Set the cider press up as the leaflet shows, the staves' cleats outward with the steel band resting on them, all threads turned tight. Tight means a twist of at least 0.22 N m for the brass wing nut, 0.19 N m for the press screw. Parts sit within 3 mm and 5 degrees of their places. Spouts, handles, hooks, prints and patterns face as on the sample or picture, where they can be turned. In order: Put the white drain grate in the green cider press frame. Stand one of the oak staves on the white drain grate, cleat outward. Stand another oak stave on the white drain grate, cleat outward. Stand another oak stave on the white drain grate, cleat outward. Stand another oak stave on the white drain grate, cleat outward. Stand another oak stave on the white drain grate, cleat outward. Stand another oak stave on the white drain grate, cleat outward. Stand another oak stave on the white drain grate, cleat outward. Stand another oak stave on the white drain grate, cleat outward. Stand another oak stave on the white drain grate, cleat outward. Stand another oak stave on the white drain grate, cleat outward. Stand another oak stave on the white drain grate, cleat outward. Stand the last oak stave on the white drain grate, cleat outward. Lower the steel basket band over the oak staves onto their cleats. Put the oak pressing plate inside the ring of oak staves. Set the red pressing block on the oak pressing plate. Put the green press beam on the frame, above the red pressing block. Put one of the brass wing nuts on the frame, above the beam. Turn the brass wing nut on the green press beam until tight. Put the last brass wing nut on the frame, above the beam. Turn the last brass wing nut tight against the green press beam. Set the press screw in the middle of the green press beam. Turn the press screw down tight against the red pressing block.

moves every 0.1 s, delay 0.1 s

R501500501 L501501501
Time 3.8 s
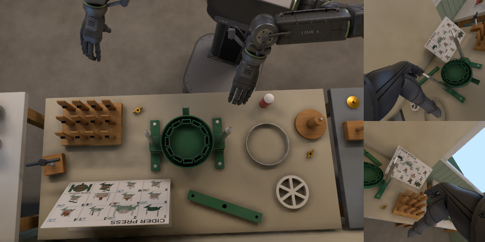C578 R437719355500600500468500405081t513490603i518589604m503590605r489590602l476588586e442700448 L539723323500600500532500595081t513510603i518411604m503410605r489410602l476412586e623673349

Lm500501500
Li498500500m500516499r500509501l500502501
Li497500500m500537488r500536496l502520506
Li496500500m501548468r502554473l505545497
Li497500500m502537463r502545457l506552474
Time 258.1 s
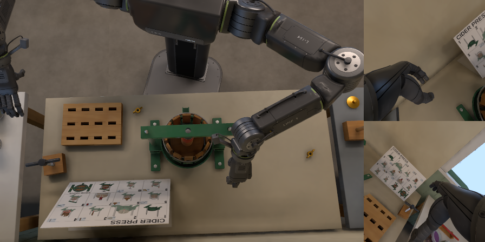C578 R377725317501599490511489401081t513469589i518610590m503611591r490611588l474606569e369714412 L541745257495600506489494599027t513480604i520441605m505439605r491466556l482467550e604690322

L564567499497465497500t501485496i499508498m500508498r500500498l500500498e514533508
L561570506497465497500t500499500i500501500m500501500r500500501l501500500e511532507
L561570510498466497500t500504501i500498501m500499501r500500501l500500501
L561570513498466497500
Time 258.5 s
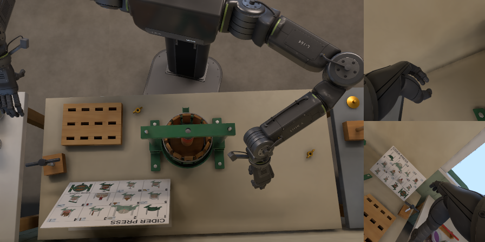C578 R377725317501599490511489401081t513469589i518610590m503611591r490611588l474606569e369714412 L562767257497600502452497588017t513474603i519445604m506443604r491466555l482467549e608700324

Re500499500 L564566515499471497500e509528510
Re501499500 L567563517499478497500e513529518
L571556520499487498500e519526530
L575549524
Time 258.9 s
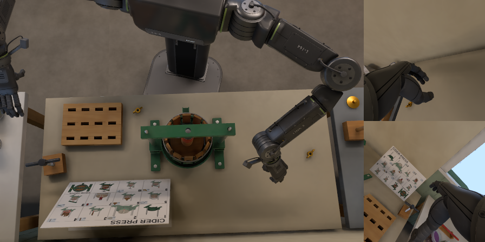C578 R377725317501599490511490401081t513469589i518610590m503611591r490611588l474606569e369714412 L583788261499600501428499570027t513480604i520442605m506441605r491466556l482467550e612710329

L579536528
L582523532
L583514535
L582510537
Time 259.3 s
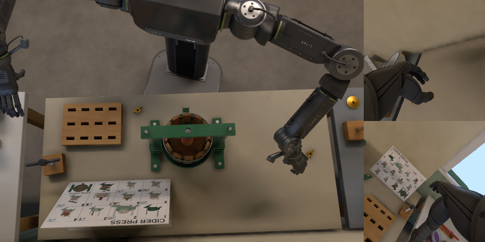C578 R377725317501599490511489401081t513469589i518610590m503611591r490611588l474606569e369714412 L608799270500600500426500567027t513481604i520441605m506441605r491466556l482467550e619712345

L572515533
L557525527
L538533518
L521538510
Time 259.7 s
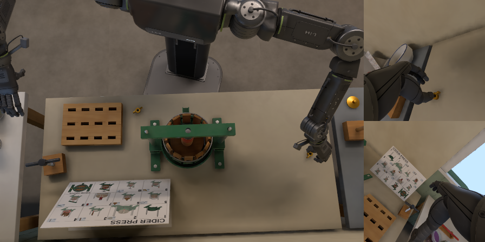C578 R377724317501599489511489401081t513469589i518610590m503611591r490611588l474606569e369714412 L630805281500600500426500567027t513481604i520441605m505441605r491466556l482467550e621712353

L509531505
L503519502
hold
hold
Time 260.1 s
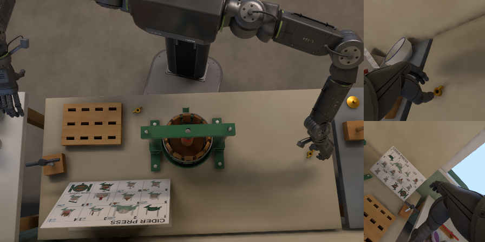C578 R377725317501599490511490401081t513469589i518610590m503611591r490611588l474606569e369714412 L634814282500600500426500567027t513481604i520441605m505441605r491466556l482467550e620713348

L499502500
hold
hold
hold
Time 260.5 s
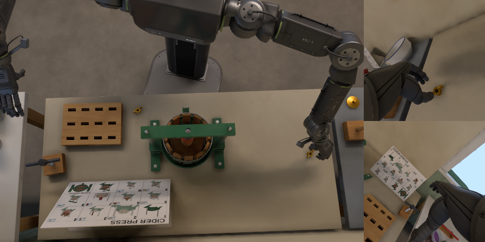C578 R377725317501599490511490401081t513469589i518610590m503611591r490611588l474606569e369714412 L634814282500600500426500567027t513481604i520441605m505441605r491466556l482467550e620714347

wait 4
L500509499500499500500
L500517499
L500524499500498500500
L500528500e491513483
